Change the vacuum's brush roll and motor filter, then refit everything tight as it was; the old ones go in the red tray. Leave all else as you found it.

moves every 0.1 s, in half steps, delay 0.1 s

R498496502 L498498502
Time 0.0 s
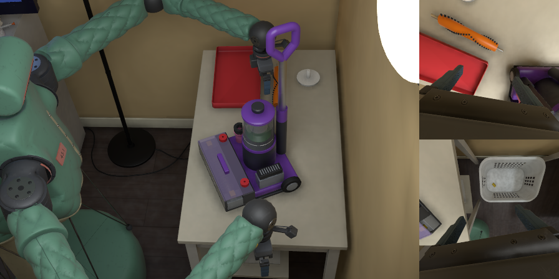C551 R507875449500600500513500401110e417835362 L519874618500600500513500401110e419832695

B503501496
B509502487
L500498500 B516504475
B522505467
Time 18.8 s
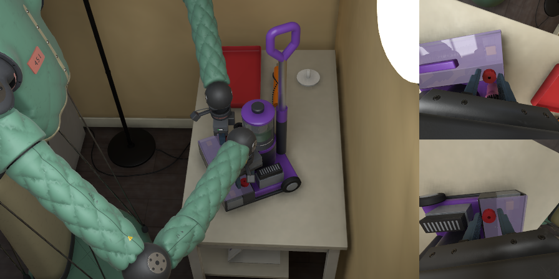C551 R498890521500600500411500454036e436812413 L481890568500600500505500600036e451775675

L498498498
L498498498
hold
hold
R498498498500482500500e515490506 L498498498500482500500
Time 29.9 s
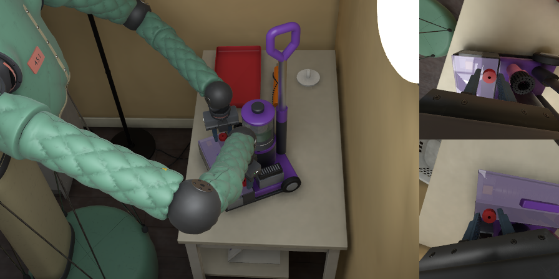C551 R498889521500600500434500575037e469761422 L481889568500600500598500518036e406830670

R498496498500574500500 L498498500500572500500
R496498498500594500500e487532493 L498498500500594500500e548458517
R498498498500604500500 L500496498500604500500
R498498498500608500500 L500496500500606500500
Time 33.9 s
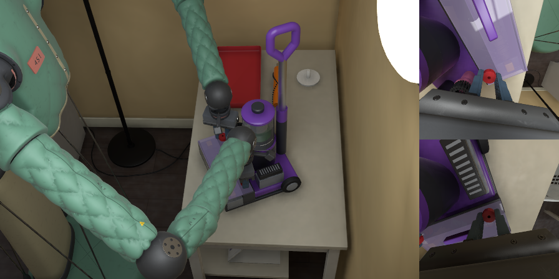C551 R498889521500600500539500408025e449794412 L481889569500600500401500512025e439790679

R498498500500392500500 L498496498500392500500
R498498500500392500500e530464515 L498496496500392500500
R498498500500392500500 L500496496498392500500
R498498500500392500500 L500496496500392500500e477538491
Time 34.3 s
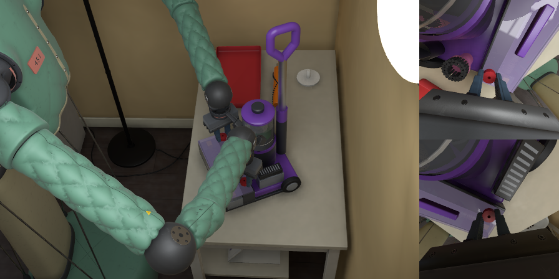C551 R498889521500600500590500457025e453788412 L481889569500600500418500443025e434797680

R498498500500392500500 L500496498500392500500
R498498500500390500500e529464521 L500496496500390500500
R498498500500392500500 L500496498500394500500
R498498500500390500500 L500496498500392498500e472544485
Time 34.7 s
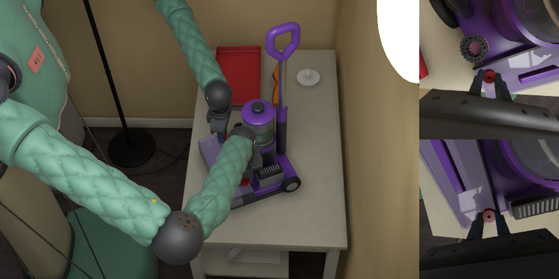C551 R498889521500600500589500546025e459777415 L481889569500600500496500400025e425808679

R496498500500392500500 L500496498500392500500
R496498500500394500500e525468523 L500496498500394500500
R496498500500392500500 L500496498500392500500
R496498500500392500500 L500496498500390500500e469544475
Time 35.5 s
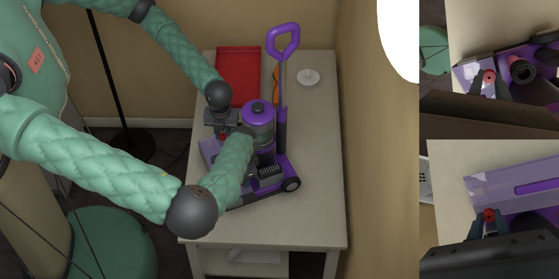C551 R498888522500600500446500584025e468762421 L481888568500600499600500504025e407828671

R498490498500464500500 L498492498502464500500
L498490498500492500500
L498494498
hold
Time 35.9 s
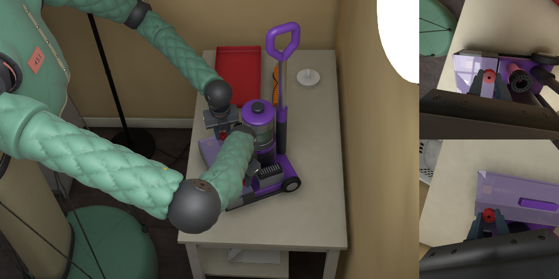C551 R498888521500600500434500575025e469760422 L481887569500600500598500520025e406829670

R498496500
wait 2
R498486498 L498488498
R495476494 L494478503
R481474478 L480478520
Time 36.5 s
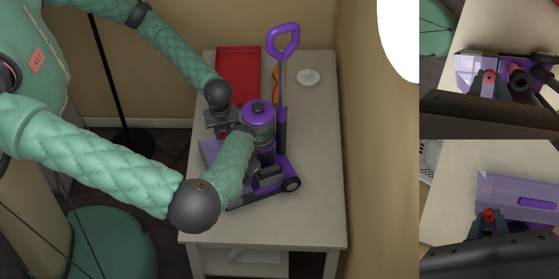C551 R498885521500600500434500575025e469758421 L481885569500600500598500520025e406829671

R463480456 L463490543
R444498436e474494447 L447514560
R433516421e467502441 L441540567
R430530417 L457566549
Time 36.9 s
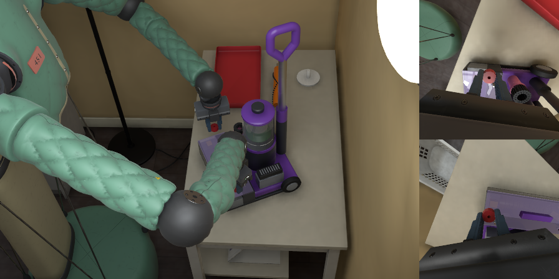C551 R489884511500600500434500575025e465756412 L472887579500600500598500520025e399826679

R439542424 L482576520e482510498
R462560452 L496564504e498512486
R483572478 L500548500
R495560494 L500536500
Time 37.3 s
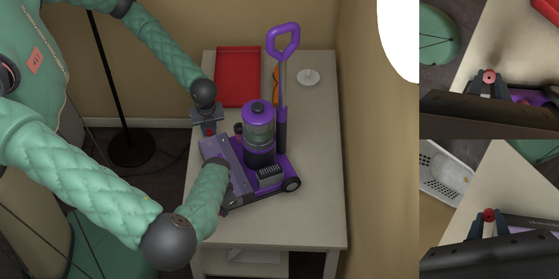C551 R478898497500600500434500575025e457763402 L469903584500600500598500520025e392827682

R498542500 L498528500
R498530502 L496512500
R496526500
R498514498
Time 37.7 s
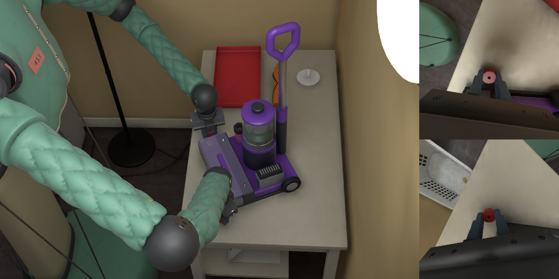C551 R478905498500600500434500575025e457767404 L469907584500600500598500520025e391828681

hold
L500498498
R498498500
hold
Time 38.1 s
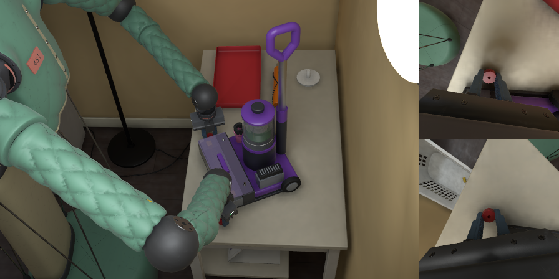C551 R478907497500600500434500575025e457768405 L469907584500600500598500520025e391829681

hold
hold
R498496500
hold
R498498500
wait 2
R498496500500500500510
R498496500500500500517 L498498500500500500517
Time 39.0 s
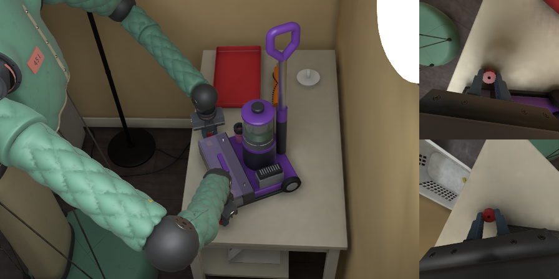C551 R478907498500600500434500575025e457769405 L469907584500600500598500520025e391829681

R498496500
hold
hold
R498494500 L498494498
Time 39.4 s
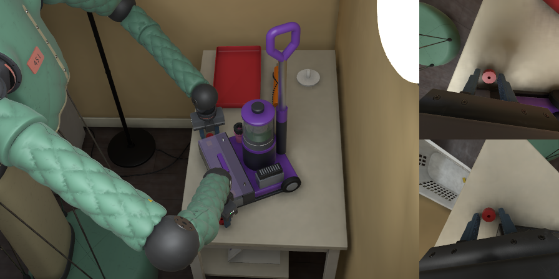C551 R478906498500600500434500575042e457768405 L469907584500600500598500520042e391829681

R496476502500504498500 L498478500500504500500
R493458509500514498494 L496462500500512500494
R483444530500538500500 L489446505500536498500e525468523
R472440552500562502500 L481438508500564500500e532452535
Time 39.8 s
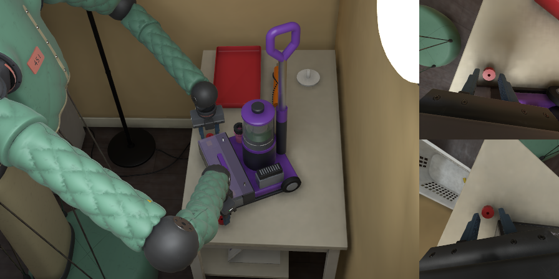C551 R477900500501600500441500581036e456767403 L468902584500600499599500512042e393825684

R467440562500574500500 L479436512500580500500e535444538
R467438566500580500500 L478434515500588500500e535442538
R473444565500582500500 L475434513500590500500e532442537
R481454563500580500500 L477436511500588500500e530442533
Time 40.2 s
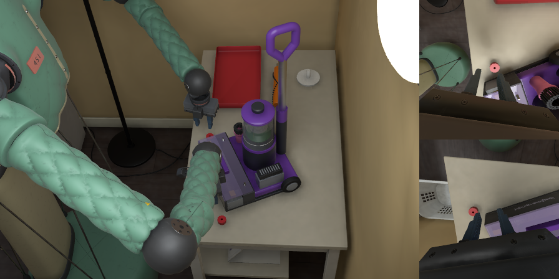C551 R471889512500600500486500599036e456770404 L464890586500600500592500460036e397815692

R497464563500582500500 L479438510500586500500
R511474563500584500500e511538543 L479442510500578500500
R523486562500580500500e512540549 L483458508502558502500
R531494561500580500500e510544551 L488472503502538502500
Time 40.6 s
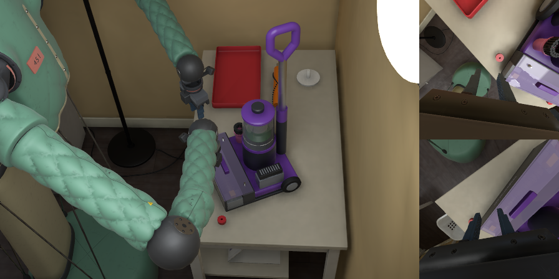C551 R471881527500600500553501585036e458779413 L459876589501600499545499411036e402801700

R537498558500582498500e506548554 L494484501500518500500
R534500554502574498500e504542550
R523508540502554500500 L498496498500500500500
R512518521500530500500 L498498496
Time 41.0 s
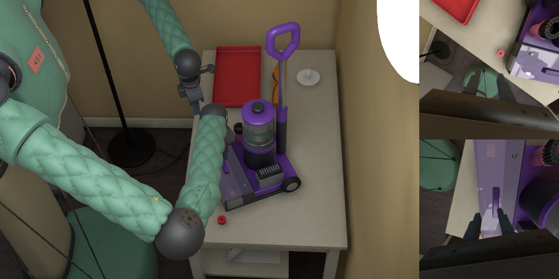C551 R479881539500600500588500547036e458787421 L458873590500600500534500406036e403799701

R505514507500514498500
hold
hold
hold
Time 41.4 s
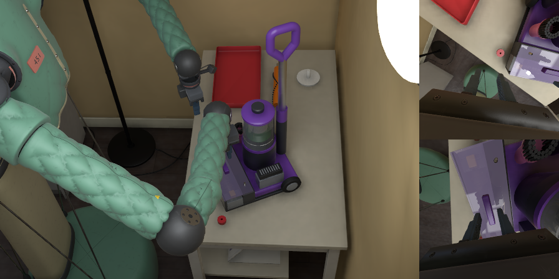C551 R481883542500600500594500533036e458790424 L458873590500600500534500406036e403799701

hold
R498498498
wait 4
R500496496
hold
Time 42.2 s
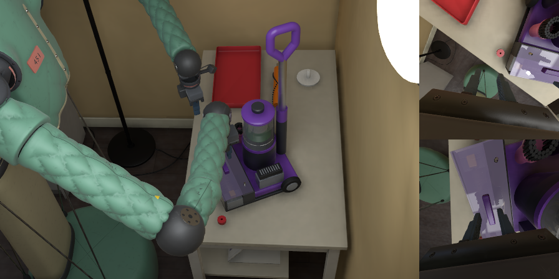C551 R481883542500600500594500533036e458790424 L458873590500600500534500406036e403799701

hold
R498498498
hold
R498500498
R498512498
R498526498
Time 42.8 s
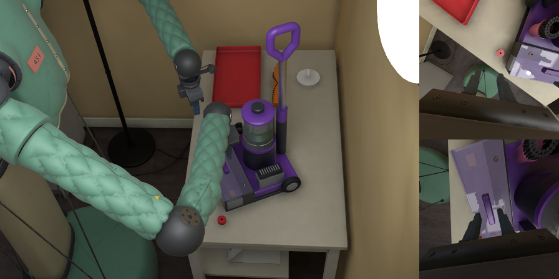C551 R481885542500600500594500533036e458791424 L458873590500600500534500406036e403799701

R498530496
R496526498
R498514498
hold
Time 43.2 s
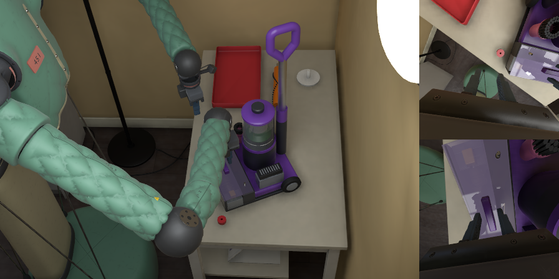C551 R481891542500600500594500533036e457793425 L458873590500600500534500406036e403799701

hold
R498498498500500500464
hold
hold
hold
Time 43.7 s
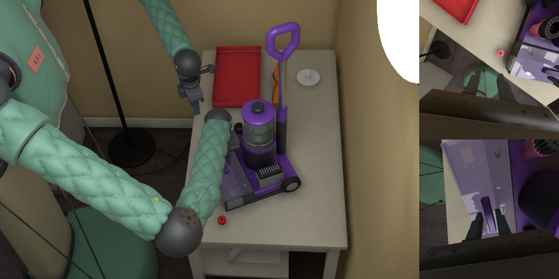C551 R481891542500600500594500533016e457794425 L458873590500600500534500406036e403799701

hold
hold
R498472498
R499448494500498500500
R510444469500486500500
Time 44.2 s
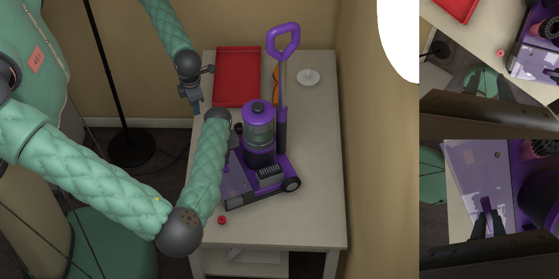C551 R481885541500600500594500534015e457791424 L458873590500600500534500406036e403799701

R519456437500470500500e505450453
R532468408500456500500e497442436
R538482391500448502500e486444431
R549488386500444502500e482446434
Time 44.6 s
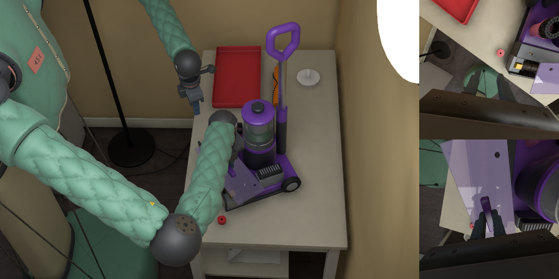C551 R487879523500600500579500561015e456779409 L458873590500600500534500406036e403799701

R558488393500444500500e486450445
R574490407500444500500e494456464
R587494420500442500500e502464484
R600494428500442498500e510470499
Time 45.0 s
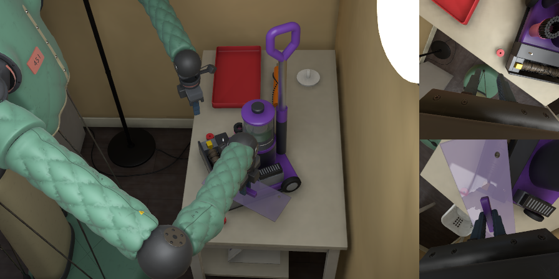C551 R504878502499600500546500589015e453768400 L458873590500600500534500406036e403799701

R600502438500446498500e516482512
R587530450500454500500
R566562460500464500500
R536586478500478498500
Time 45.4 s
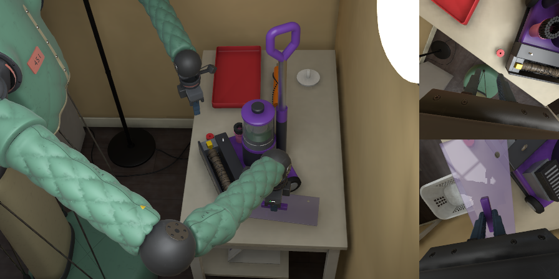C551 R523885491499600500513500599015e456768403 L458873590500600500534500406036e403799701

R509594491e507554543
R498578500
R496552502
R494538503
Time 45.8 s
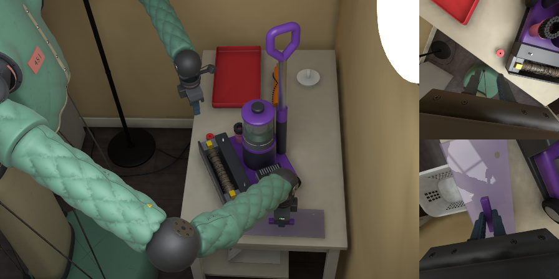C551 R525902490500600500509500600015e456777409 L458873589500600500534500406036e403799701

R496530498
R498516498
hold
hold
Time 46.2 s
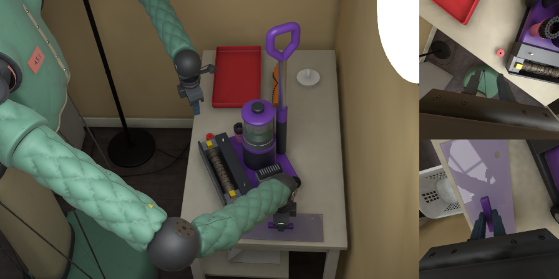C551 R525906490500600500509500600015e456780410 L458873590500600500534500406036e403799701

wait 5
R498498500500500500521
hold
hold
hold
hold
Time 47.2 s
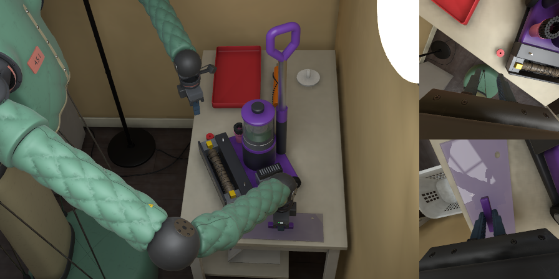C551 R525907490500600500509500600019e456780411 L458873590500600500534500406036e403799701

hold
hold
hold
R496486500500504500500 L501498492
R492466501500510500500 L508502479
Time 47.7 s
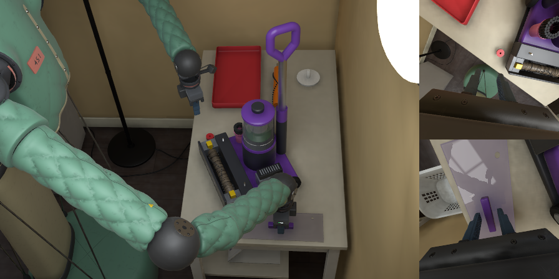C551 R524906490500600500511500599036e456780410 L459873589500600500534500406036e403800701

R483458508500528500500 L517516458
R470464516500558500500e497498494 L529534434
R462474522500576500500e496506496 L535544421
R461476525500580500500e492514497 L535544421
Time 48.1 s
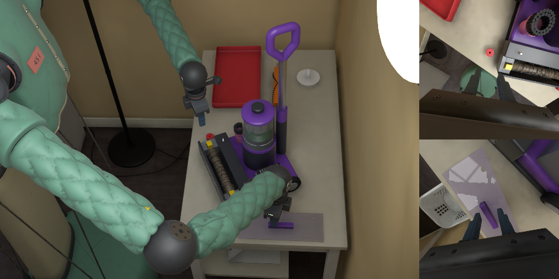C551 R519898494500600500547500588036e454777406 L465880577500600500534500406036e411809689

R457478527500584500500e490518497 L529542434
R459478525500584500500e490520499 L514536462
R457478525500584500500e488522497 L502526484
R459476527500584500500e488524499
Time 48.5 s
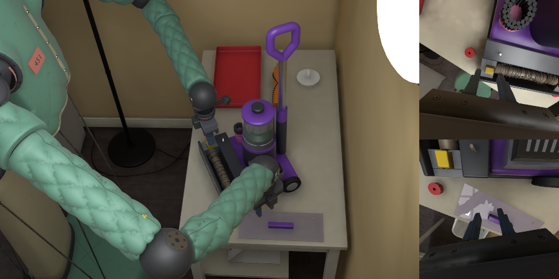C551 R510894499500600500590500543036e451780404 L469889567500600500534500406036e415815680

R457478529500584500500e488526501
R459478527500582500500e488526503
R459480525500584500500e486528502 L500498500
R459480525500586500500e484530502
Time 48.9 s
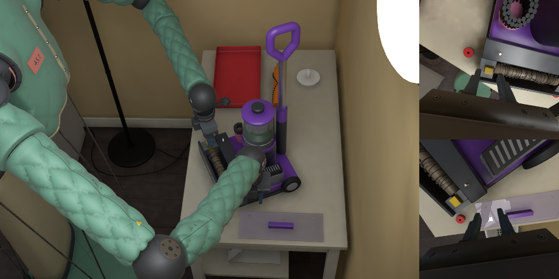C551 R501889505500600500598500480036e447785402 L469889567500600500534500406036e415816680

R461480527500584500500e485532506
R459482527500584500500e483534506
R457490525500582500500e483538508
R457494527500582500500e481542510
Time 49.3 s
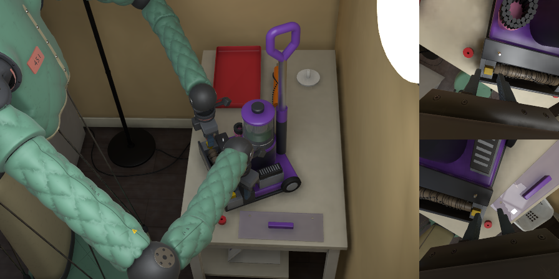C551 R493886511500600500567500426036e443792402 L469889567500600500534500406036e415816680

R466502522500570500500e483540512
R476514515500548500500e487534514
R487518508500526500500e493522513
hold
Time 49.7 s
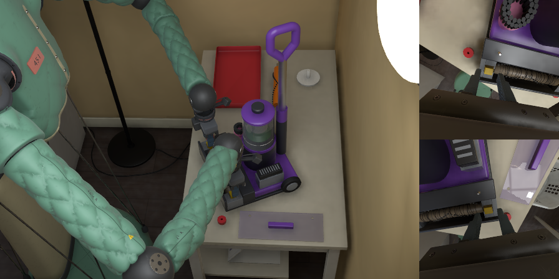C551 R487889515500600500534500406036e439799403 L469889567500600500534500406036e415816680

hold
hold
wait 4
R498508498 L498508500
R498520498 L498520500
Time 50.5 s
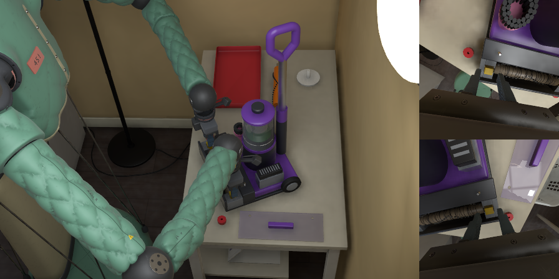C551 R487889515500600500534500406036e439799404 L469889567500600500534500406036e415816679

R496524500 L498524500
R496520500 L498520500
R498512500 L498510500
L498502500
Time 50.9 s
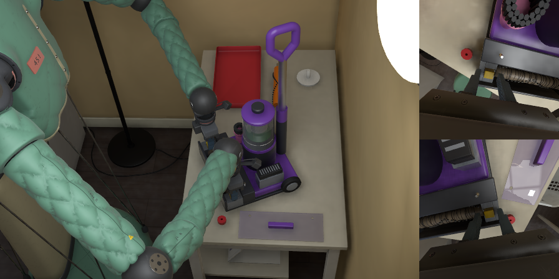C551 R487895515500600500534500406036e438802405 L469894567500600500534500406036e414817679

hold
R498496498500500500464 L498498500500500500464
hold
hold
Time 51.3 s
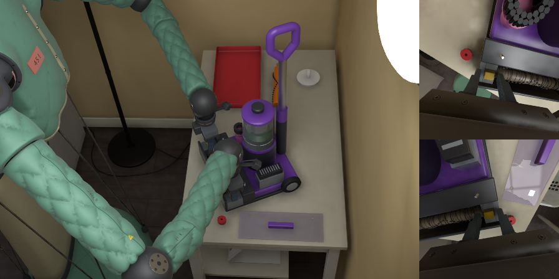C551 R487895515500600500534500406035e438802405 L469895567500600500534500406030e414817679

hold
hold
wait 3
R498478500 L498478498
R498454500 L498454500e517484504
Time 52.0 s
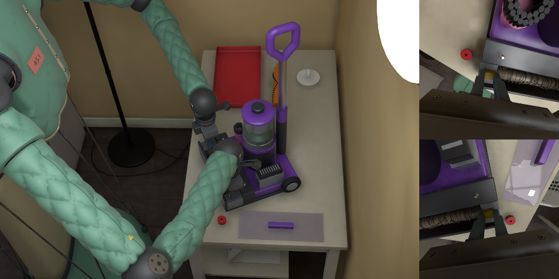C551 R487894515500600500534500406020e439801404 L469894567500600500534500406020e414817679

R496422498 L500430504
R483410496e510466481 L501422512
R444458488e489484473 L505464542
R409526480e462516470 L513518575
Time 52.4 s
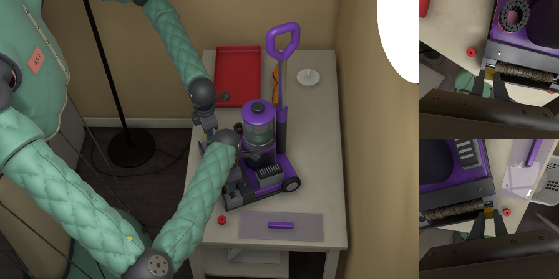C551 R485879514500600500534500406020e438795399 L469881569500600500534500406020e415811684

R413574480e458536485 L516552589
R444586488e470538499 L518560587
R473576495e483532512 L515558575
R492558497e492524515 L513550557
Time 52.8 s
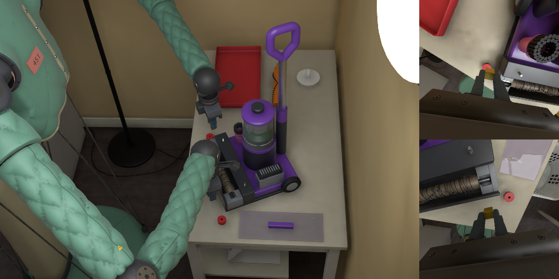C551 R469895511500600500534500406020e431803397 L473892588500600500534500406020e408807693

R498546498e498518514 L508542537
R498536498 L502534518
R498518498 L499528508
R498502498 L498524502
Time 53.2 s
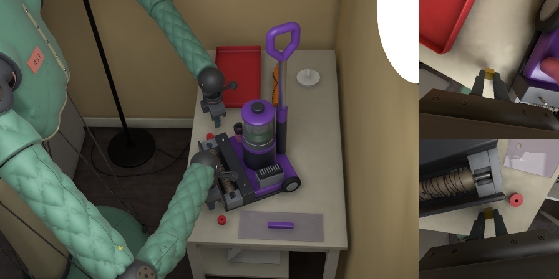C551 R469904511499600500534500406020e430806399 L475902595500600500534500406020e405808694

L498514498
hold
hold
R498498498500500500516 L498496498500500500516
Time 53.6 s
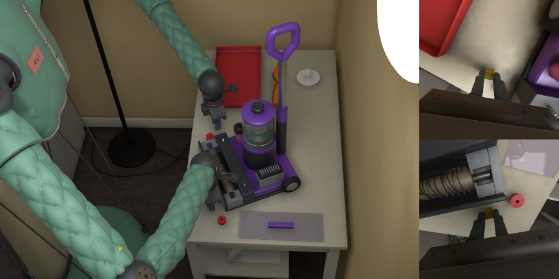C551 R469904511500600500534500406020e430806399 L475905596500600500534500406020e405809693

hold
hold
hold
R500494500 L498494498
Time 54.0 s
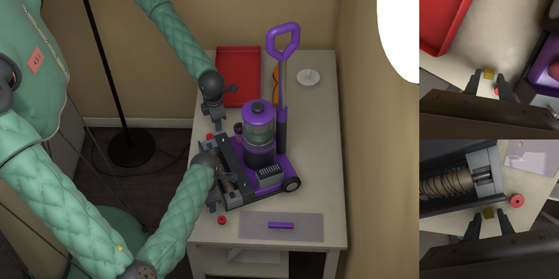C551 R469904511500600500534500406036e430806399 L475904596500600500534500406036e405808693

R500478500 L500480498
R502458500502500498500 L499462494502500498500
R519432504505500487500 L495444474505500489500
R540418512509500473464e506472481 L490436451508500479464
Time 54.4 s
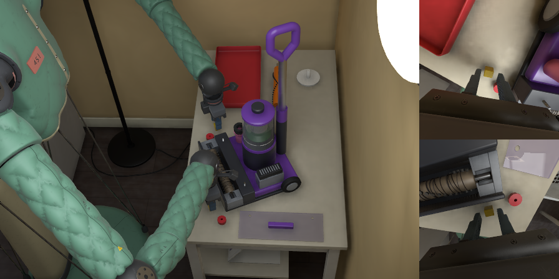C551 R470898511502600500534500406036e430803397 L475899595502600501534500406036e406807694

R569430520517500456500e500482484 L488444427511500471500
R587456524520500445500e489502489 L486456411512500464500e529538450
R569494518515500458500e486518502 L485464401514500462500e531548436
R533528510509500477500e489524511 L488470413514500464500e526548433
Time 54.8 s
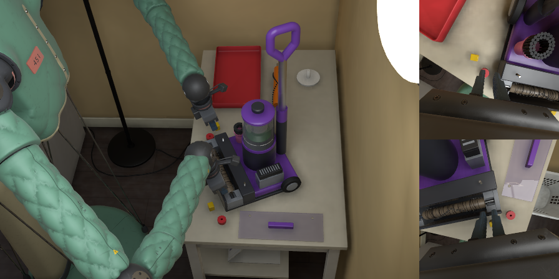C551 R485886516533593512534500406000e428802394 L472888578525596509533500406000e410814685

R515536504 L489500439509500475500e516540446
R502528502 L494530468505500487500
R498522500 L497534490
R496518500 L496526500500500498500
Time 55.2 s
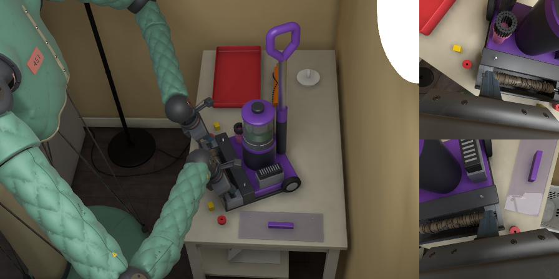C551 R489893516539591514534500406000e426805395 L471890566539591514534500406000e411821677

R498508500 L498520502
L498518500
R496498504 L499510494
R495500509 L501502490
